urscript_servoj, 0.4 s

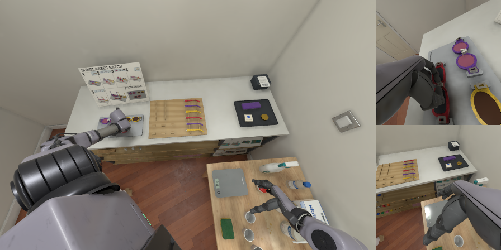R joints 9 31 117 -120 100 -159, 365 -173 1144, -43 37 -82, 90 28 -34, 96, tips 15 -12 123, 26 105 124, 5 106 125, -16 106 122, -40 102 103. L joints -32 46 78 30 -76 159, 94 669 848, 12 8 -99, 92 -37 8, 3, tips 16 -32 108, 22 -57 107, 5 -44 71, -11 -41 63, -27 -37 57. Torso joints 716. Base. Head 46 65. Camera 202 43 1727, 29 30 -91, 71 -70 0
servoj([0.1504, 0.5385, 2.0476, -2.0916, 1.7493, -2.7668]) # right
rq_move(0) # right
set_thumb([0.015, -0.012, 0.123]) # right
set_index([0.026, 0.105, 0.124]) # right
set_middle([0.005, 0.106, 0.125]) # right
set_ring([-0.016, 0.106, 0.122]) # right
set_little([-0.040, 0.102, 0.103]) # right
servoj([-0.5498, 0.8063, 1.3535, 0.5288, -1.3342, 2.7809]) # left
rq_move(247) # left
set_thumb([0.016, -0.032, 0.108]) # left
set_index([0.022, -0.057, 0.107]) # left
set_middle([0.005, -0.044, 0.071]) # left
set_ring([-0.011, -0.041, 0.063]) # left
set_little([-0.027, -0.037, 0.057]) # left
set_torso([0.716])
set_base([0.000, 0.000, 0.0000])
set_head([0.7944, 1.1366])

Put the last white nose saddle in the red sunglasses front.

servoj([0.1512, 0.5377, 2.0474, -2.0923, 1.7498, -2.7670]) # right
servoj([-0.5456, 0.8036, 1.3453, 0.5281, -1.3305, 2.7752]) # left
rq_move(225) # left
set_thumb([0.016, -0.029, 0.108]) # left
set_index([0.023, -0.069, 0.111]) # left
set_middle([0.005, -0.043, 0.074]) # left
set_ring([-0.011, -0.040, 0.066]) # left
set_little([-0.027, -0.037, 0.059]) # left
set_base([0.000, 0.000, -0.0001])
